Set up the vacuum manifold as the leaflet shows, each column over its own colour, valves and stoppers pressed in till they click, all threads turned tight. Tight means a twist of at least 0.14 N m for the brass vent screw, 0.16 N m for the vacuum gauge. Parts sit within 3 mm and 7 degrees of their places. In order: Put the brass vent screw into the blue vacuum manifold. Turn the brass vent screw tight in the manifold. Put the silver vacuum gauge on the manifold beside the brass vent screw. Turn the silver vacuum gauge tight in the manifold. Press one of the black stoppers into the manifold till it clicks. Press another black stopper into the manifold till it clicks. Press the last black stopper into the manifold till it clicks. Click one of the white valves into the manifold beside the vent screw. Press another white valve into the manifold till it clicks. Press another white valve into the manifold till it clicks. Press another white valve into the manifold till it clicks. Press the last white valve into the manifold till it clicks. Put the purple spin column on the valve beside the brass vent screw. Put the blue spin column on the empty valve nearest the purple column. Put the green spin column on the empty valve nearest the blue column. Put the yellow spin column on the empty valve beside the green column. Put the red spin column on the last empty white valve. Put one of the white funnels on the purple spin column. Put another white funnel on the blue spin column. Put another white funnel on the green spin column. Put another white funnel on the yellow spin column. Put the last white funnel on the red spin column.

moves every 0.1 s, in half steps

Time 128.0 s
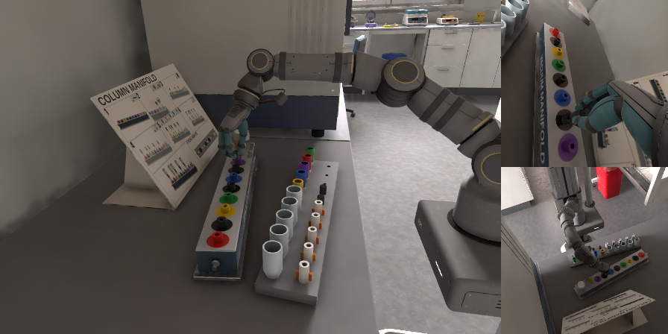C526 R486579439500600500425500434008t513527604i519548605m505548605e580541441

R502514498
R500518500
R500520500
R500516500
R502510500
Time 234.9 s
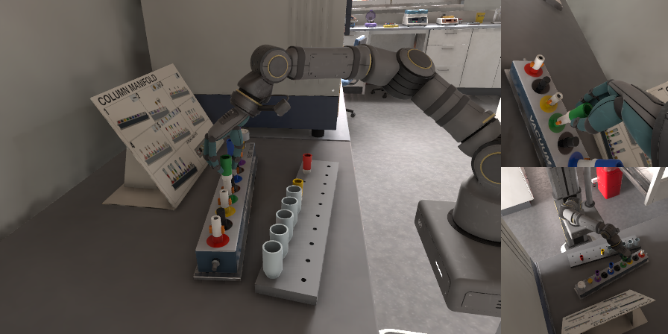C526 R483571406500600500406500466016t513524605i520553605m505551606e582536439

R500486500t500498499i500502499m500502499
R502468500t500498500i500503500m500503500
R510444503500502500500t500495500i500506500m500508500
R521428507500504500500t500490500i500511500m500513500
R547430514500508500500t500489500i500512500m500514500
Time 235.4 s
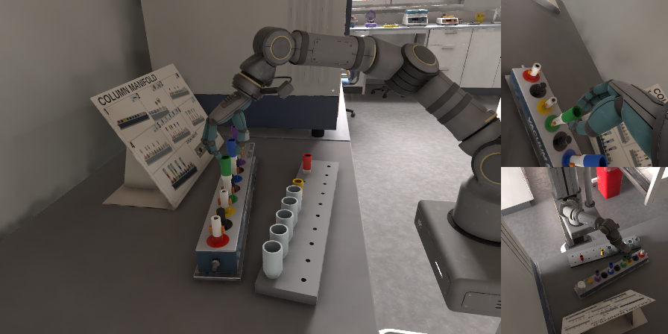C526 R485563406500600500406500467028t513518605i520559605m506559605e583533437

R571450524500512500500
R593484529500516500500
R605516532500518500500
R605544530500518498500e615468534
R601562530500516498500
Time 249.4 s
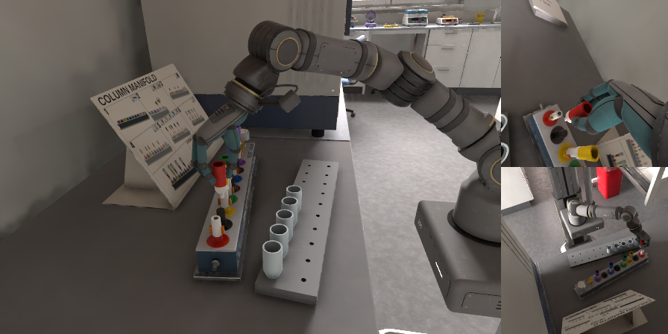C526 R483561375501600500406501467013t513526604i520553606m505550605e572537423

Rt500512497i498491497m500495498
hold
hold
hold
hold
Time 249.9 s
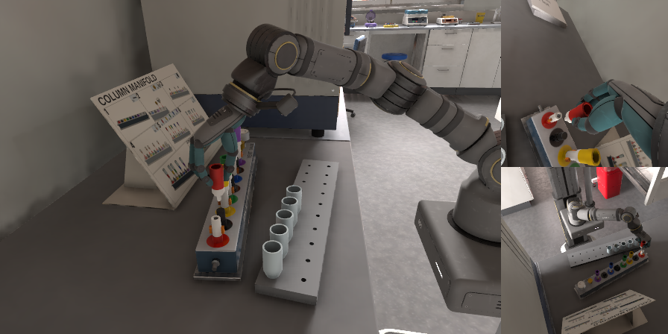C526 R483561375500600500406500467014t512525605i520552605m506550605e571539423

hold
hold
R502498500
hold
hold
R502500502
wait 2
R499498504 B500500501
R499498510500502500500 B500500503
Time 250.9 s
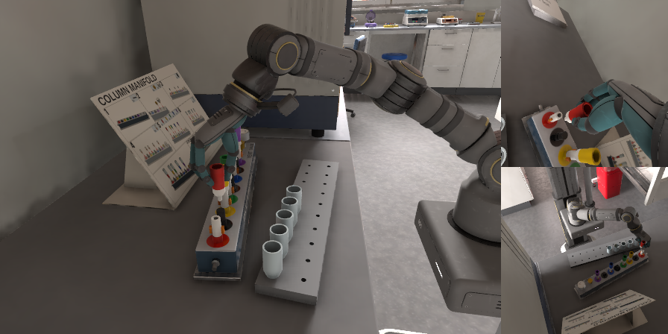C526 R483561375500600500406500467014t512525605i520552605m506550605e571539424

R498498516500504500500 B500500506
R497500524 B500500509
R496500530500506500500 B500500512
R495500538500506500500 B500500514
R494498544500508500500 B500500516
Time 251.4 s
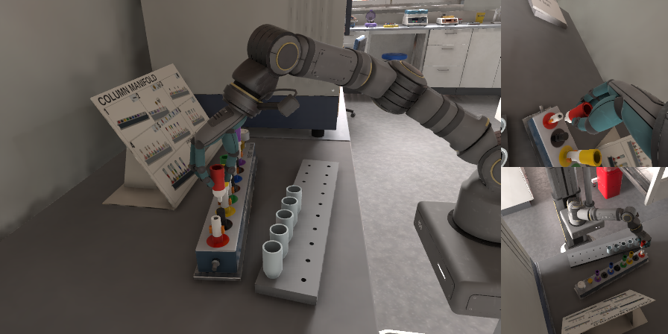C526 R483561374500600500406500467014t512525605i520552605m506550605e571539423

R493498550500508500500 B500500518
R491498553500510500500 B500500519
R491498555500510500500 B500500521
R490498559500512500500 B500500522
R491498563500512500500 B500500523
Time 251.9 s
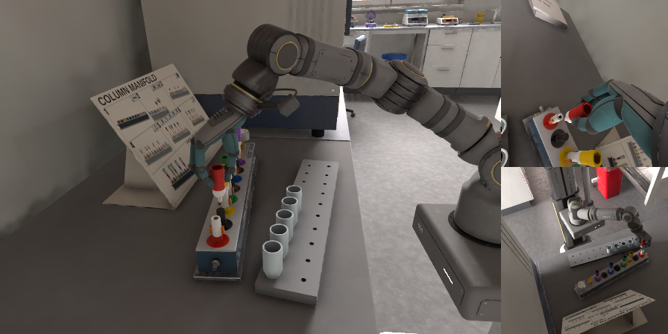C526 R483561374500600500406500467014t512525605i520552605m506550605e571539423

R491500565500512500500 B500500524
R491500565500512500500 B500500524
R490500563500512500500 B500500524
R490498561500512500500 B500500523
R490498561500510500500 B500500522
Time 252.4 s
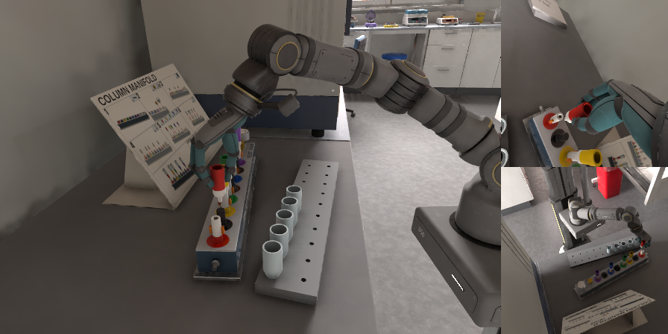C526 R483561374500600500406500467014t512525605i520552605m506550605e572539422

R492498557500510500500 B500500521
R493500554500510500500 B500500520
R493500550502510500500 B500500518
R492500545502508500500 B500500516
R493498539500506500500 B500500514
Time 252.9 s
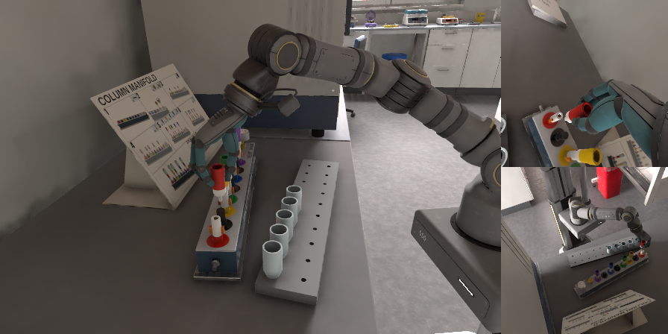C526 R483561375500600500405500468014t512525605i520552605m506550605e572538422

R494498531500506500500 B500500512
R497500526 B500500509
R497500520500504500500 B500500506
R498500512 B500500503
hold
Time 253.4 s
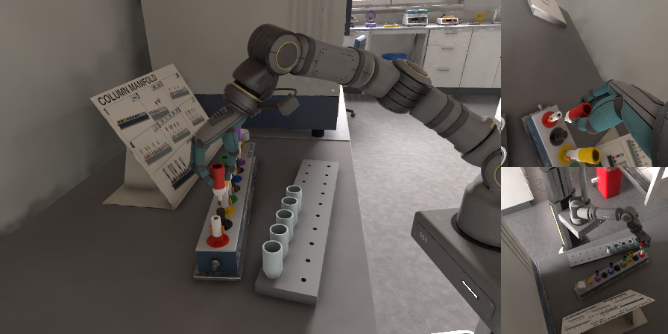C526 R483561375500600500405500468014t512525605i520552605m506550605e572538422

Rt502513496
hold
hold
R495512491
R490524485500498500500
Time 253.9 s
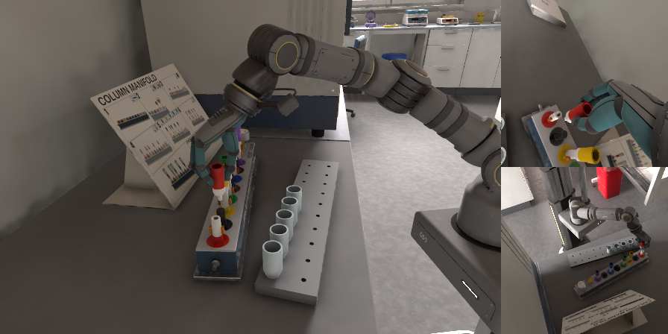C526 R483561375500600500405500468013t513525604i520552605m506550605e572539422

R489530480
R490524483
R493516491500498500500
R497506496
hold
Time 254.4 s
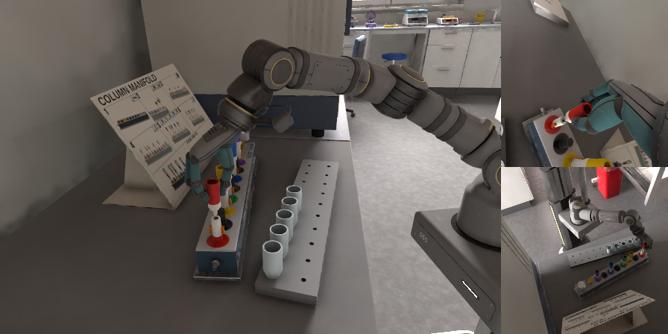C526 R481566372500600500406500467013t513525604i520552605m506550605e570541420

hold
hold
R500502502
R499506504498500500500
R499512504
R500514502
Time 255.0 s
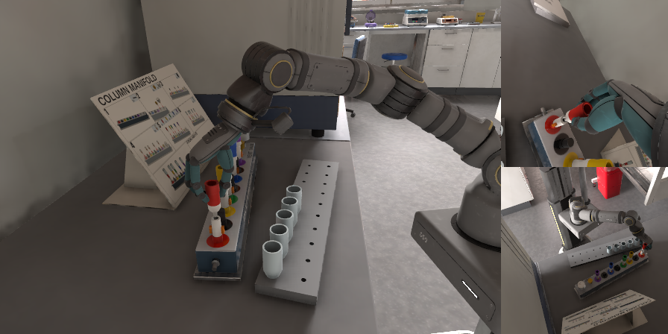C526 R481567372500600499406500466013t513525604i520552605m506550605e570541421

R502518502
R500518502
R500516502
R500512500
hold
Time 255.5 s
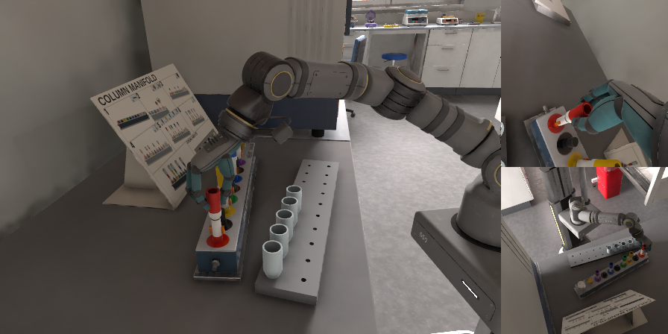C526 R481571372500600499406500466013t513525604i520552605m506550605e570542423

hold
hold
hold
Rt501506499i499496499m500498500
Rt499500500i500499500m500499500
Rt500499500i500501500m500501500
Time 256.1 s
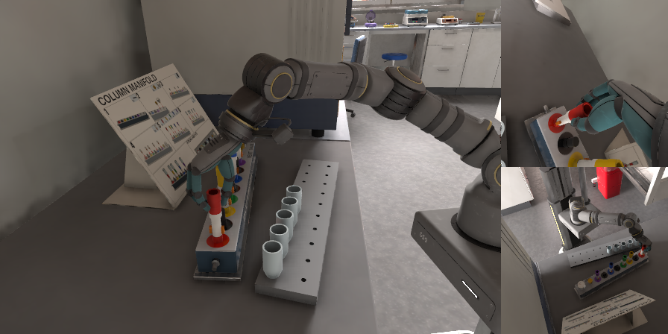C526 R481571372500600499406500466015t513524605i520553606m506550606e570542423

R500498500t500499500i500502500m500502500
R500484500t500498500i500503500m500503500
R502466502t500498500i500503500m500503500
R511442510500502500500t500492500i500508500m500510500
R523428521500506500500t500488500i500512500m500515500
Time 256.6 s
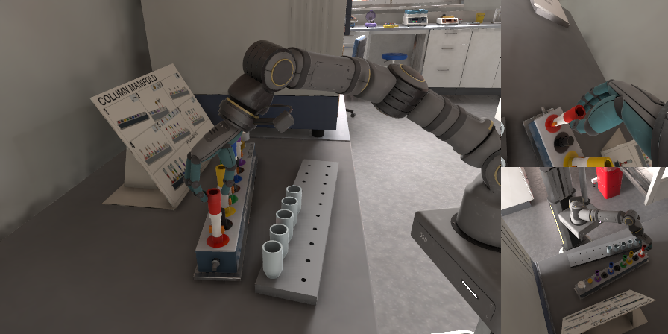C526 R482565373500600499406500467027t513519605i520559606m506557606e571540422

R547438543500512500500t500484500i500516500m500518500
R568464564500518500500
R582498578500520500500e583466588
R590524583500522500500e593474591
R590546581500522498500m500501500e596484583
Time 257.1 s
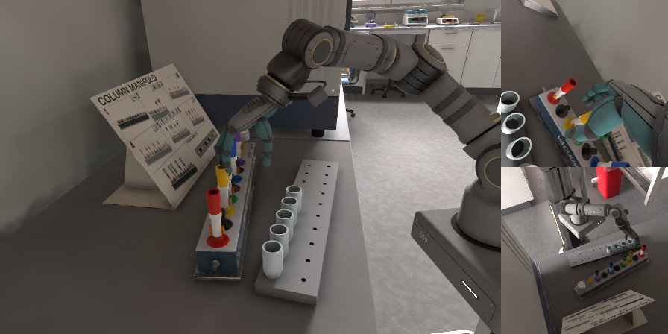C526 R497561387499600499402499480055t512505605i520573606m506573606e585533435

R588558578500522498500e597490574
R583568576500520498500e594496563
R579572571500520498500e590502552
R566572561500516498500e577506541
R554566548500514498500e561508530
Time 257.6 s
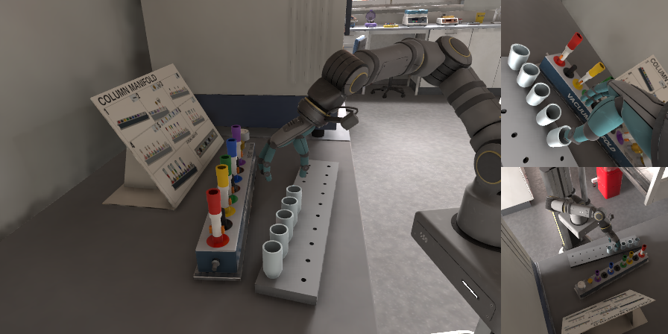C526 R514576402499600500400499495056t512505605i520573606m506573606e605532448

R536552531
R522536519500506498500
R509520509
hold
hold
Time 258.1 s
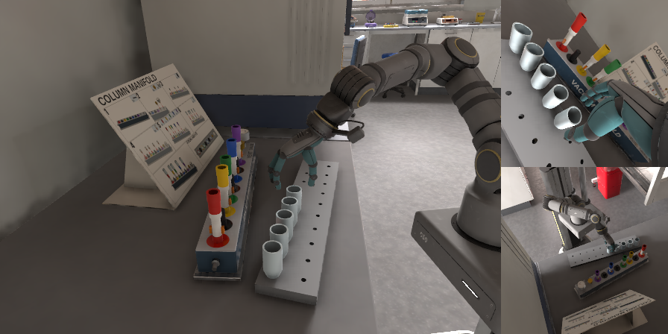C526 R518582406500600500400500498056t512505605i520573606m506573606e611533451

R498500500
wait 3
R498500500
hold
hold
R498514500t500504500i500496500m500495500
R498526500
R498536500m500495500
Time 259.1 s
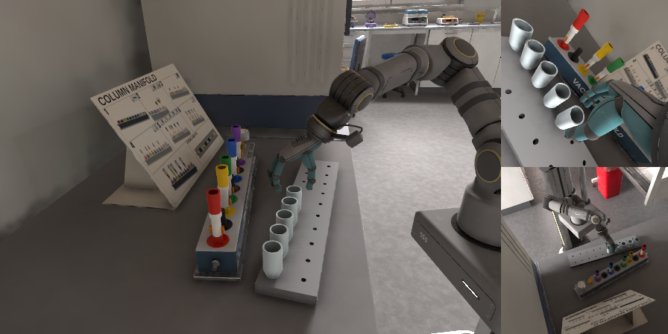C526 R518584406500600500400500498051t513507605i520571606m506570606e610533451

R500536498t500503500i500496500m500495500
R500532500t500503500i500496500m500495500
R500522500t500503500i500495500m500494500
Rt500504500i500495500m500494500
R498504500t500504500i500495500m500494500
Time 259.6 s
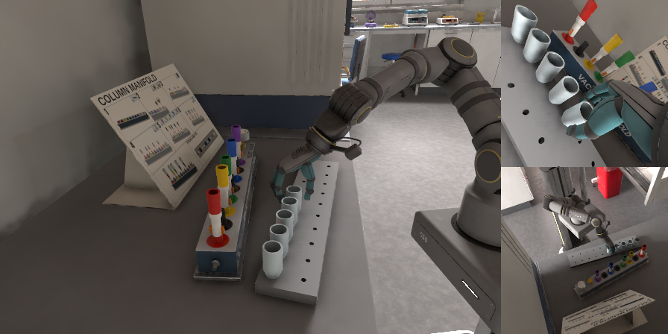C526 R518590405500600500400500498038t513512605i520564606m506561606e610533451

R498502500t500504500i500494500m500494500
Rt500505500i500494500m500494500
Rt500505500i500494500m500494500
Rt500506500i500494500m500494500
Rt500501499i500494499m500499499
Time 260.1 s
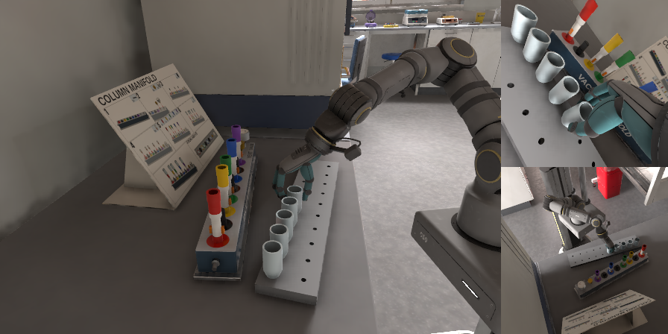C526 R518590405500600500400500498027t513516605i520556606m506555606e609533451

Rt500504499i500498499m500497498
Rt500509498i500497499m500495498
R500498500t501513498i499497499
R500486500t501512498i499496499e502504502
R500470502m499494498e504502503
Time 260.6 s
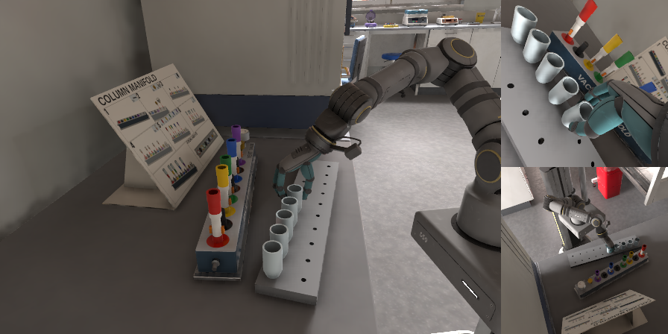C526 R518589405500600500400500498026t513517604i520556605m506555606e610533451

R495452509e504502503
R487438520e502500500
R473426539500502500500e496502501
R458418555500504500500e488504500
R450416570500506500500e478504497
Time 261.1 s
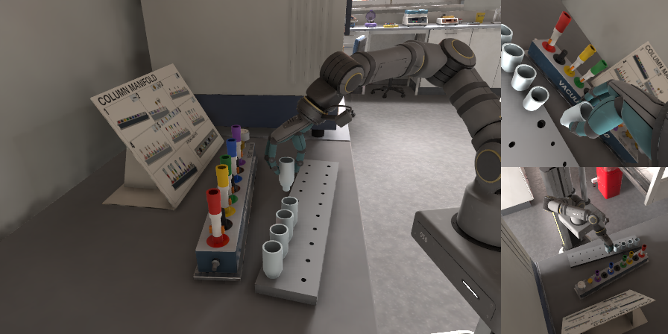C526 R513575413500600500400500499026t513517604i520556605m505554606e609533451

R445418575e471506494
R443422581502506500500t501511498i499494499e465506491
R442426583t501512497m500493497
R440430587500506500500t501514497i499493498
R440434587500506500500
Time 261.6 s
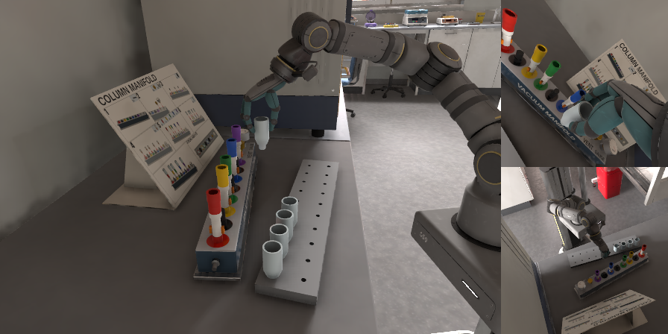C526 R501558431501600500400501503025t513517604i520555606m505554605e601535449

R437440590500506500500
R438446589502506502500
R442462583502506502500
R450480570502506502500
R465500548
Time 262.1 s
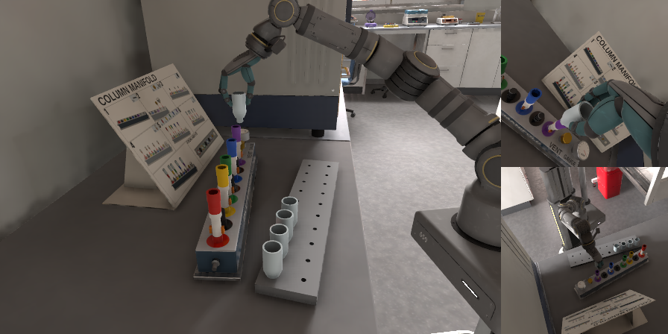C526 R488549448500600499400500507025t513517604i520555605m505554605e585537440

R480512528
R492514513
Rt500510499i500496499m500495499
hold
Rm500495498
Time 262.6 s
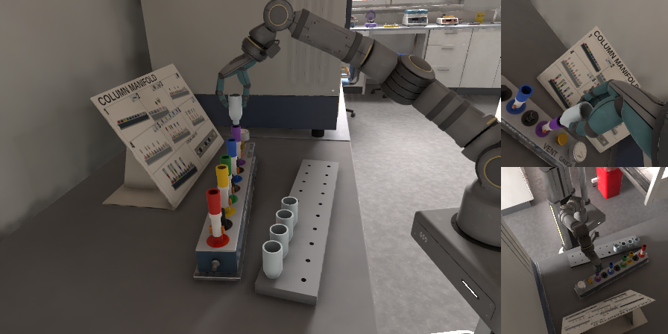C526 R487551450500600500400500508026t512517605i520555605m505554606e582539438

hold
hold
hold
R500502500
R498506498
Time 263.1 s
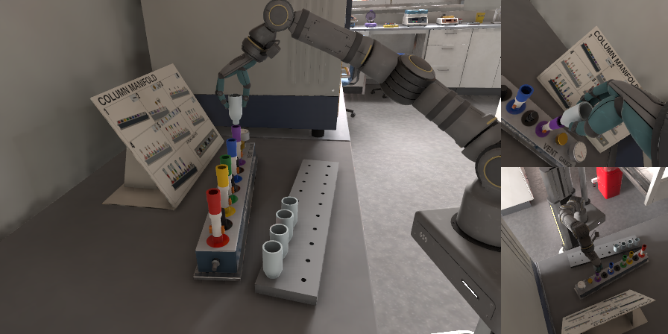C526 R487551450500600500400500508026t512517605i520555605m505554606e582539439

R498510500
R500514500
R500518500
R500520498
R500516500
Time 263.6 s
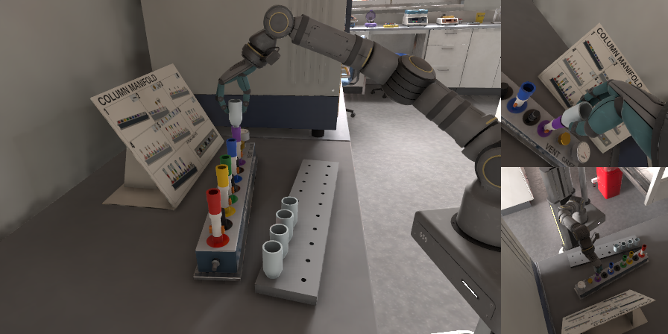C526 R487555450500600500400500508026t512517605i520555605m505554606e584540441

R500512502
hold
hold
hold
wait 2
Rt501505499i499498499m500497499
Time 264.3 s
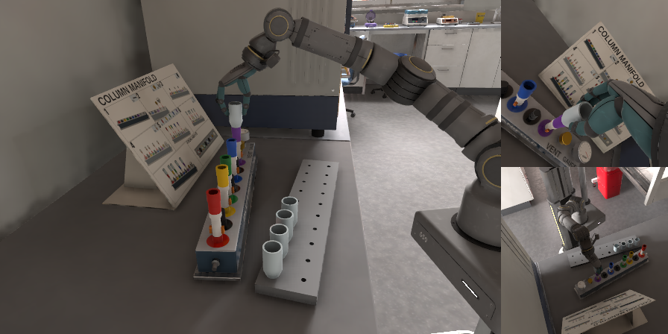C526 R487556450500600500400500508026t512517605i520555605m505554606e584540442

Rt499500500i500499500m500499500
Rt500499500i500501500m500501500
R500498500t500499500i500502500m500502500
R500486500t500498500i500503500m500503500
R500470498t500497500i500503500m500503500
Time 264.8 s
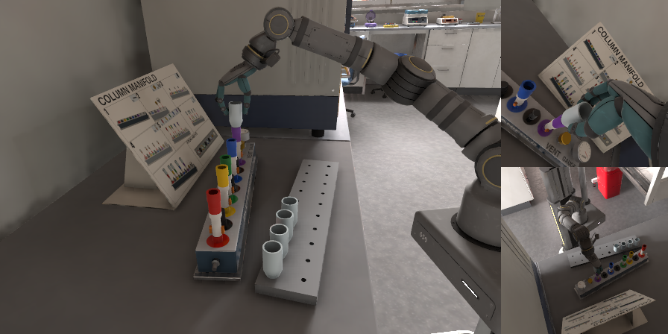C526 R487555451500600500400500508031t512514605i520558605m506557606e584540441

R504448488t500493500i500509500m500511500
R512436473t500489500i500514500m500515500
R525446447500498500500t500491500i500513500m500514500
R539470422500496500500t500496499m500508499
R547502405500494498500e562478537
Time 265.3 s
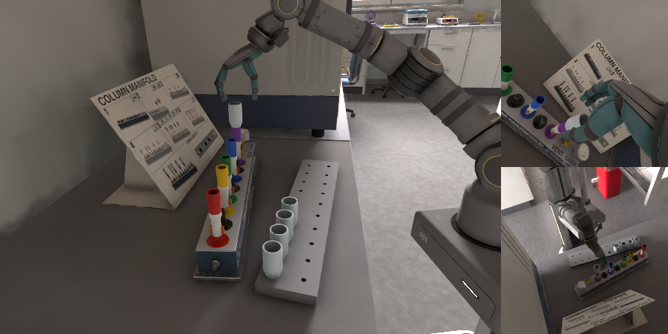C526 R491545441500600500400500506056t512504605i520573605m506573605e586535438

R552526398
R552546398500494500500
R552556400
R549564404498494500500
R547568405e535494513
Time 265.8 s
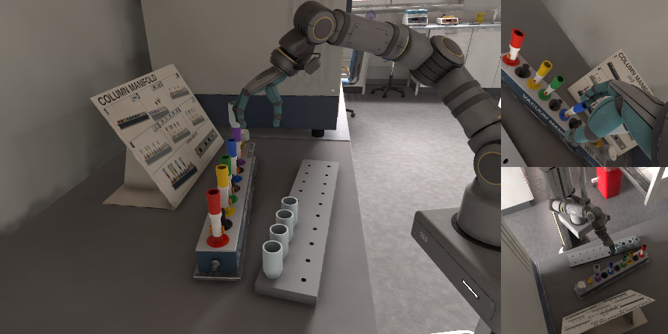C526 R502556419499600501400499503056t512505604i520573605m506573605e599531445

R546572409498494498500
R544574411
R544580415500494500500
R539582420e508494497
R533578432498496500500
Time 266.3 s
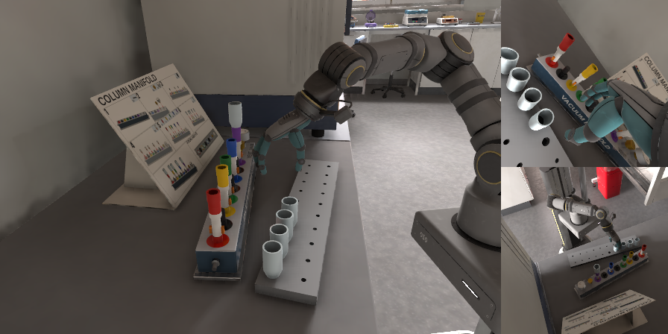C526 R512573400499600501400499499056t512505604i520573605m506573605e604529445

R525568447
R517552466498498498500
R511536481
R503520492
R500508498
